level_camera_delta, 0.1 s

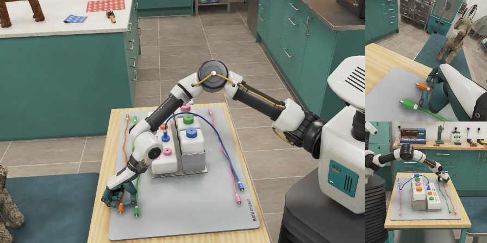R -224 877 798, 2 94 -33, -100 0 -6, 13, tips 17 27 106, 17 67 108, 7 43 74, -10 40 66, -22 39 59. Base. Camera 1741, -2 57 82, 100 3 0

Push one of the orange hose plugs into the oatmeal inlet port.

R500507501500500500501t500500500i500501500m500500500r500500500l500500500 B500500500
